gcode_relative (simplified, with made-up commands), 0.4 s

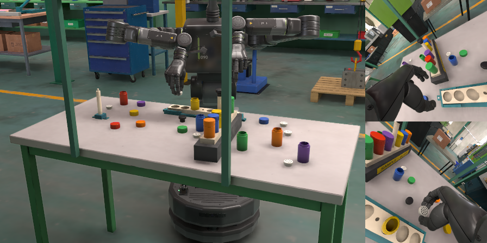R 410 -137 120, 1 0 -100, 95 -31 1, 23, tips 15 24 124, 24 63 125, 6 63 125, -10 43 56, -22 42 50. L 436 100 189, 0 0 -100, -100 -1 0, 61, tips 15 -9 124, 24 -85 126, 6 -85 126, -10 -40 66, -22 -39 60. Base. Camera 2219 76 632, -94 -10 -34, -10 99 -3

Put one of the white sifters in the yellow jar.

T1 G91 G1 X-29.4 Y51.6 Z-11.8 A0.0 B0.0 C0.0 S8.9
T1 M100 (thumb) -0.2 -2.4 1.0
T1 M100 (middle) 0.2 1.0 1.0
T2 G91 G1 X15.8 Y43.6 Z9.4 A-0.1 B0.0 C-0.3 S60.5
